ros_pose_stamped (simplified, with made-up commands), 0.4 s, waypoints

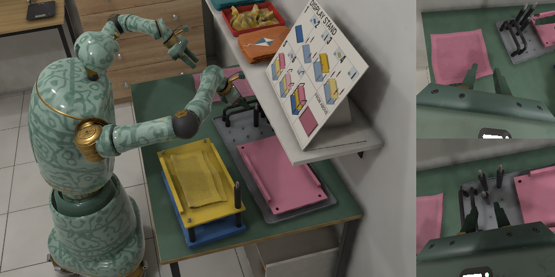R 722 -38 138, 62 8 -78, 12 -99 0, 36. L 575 242 187, 61 -27 -75, -42 -91 -1, 36. Base. Camera 347 -1391 1237, 12 73 -67, 97 -22 -7
right_pose: {position: {x: 0.7221, y: -0.0376, z: 0.1381}, orientation: {x: -0.943, y: -0.056, z: -0.327, w: 0.020}}
right_gripper: {position: 0.0356}
left_pose: {position: {x: 0.5748, y: 0.2418, z: 0.1867}, orientation: {x: 0.912, y: -0.204, z: 0.349, w: 0.072}}
left_gripper: {position: 0.0361}
base: {forward: 0.0000, left: 0.0000, turn_left: 0.000}

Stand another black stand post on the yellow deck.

right_pose: {position: {x: 0.7768, y: -0.0323, z: 0.0663}, orientation: {x: -0.943, y: -0.056, z: -0.327, w: 0.020}}
left_pose: {position: {x: 0.5749, y: 0.2418, z: 0.1866}, orientation: {x: 0.912, y: -0.204, z: 0.349, w: 0.072}}
base: {forward: 0.0000, left: -0.0001, turn_left: 0.000}
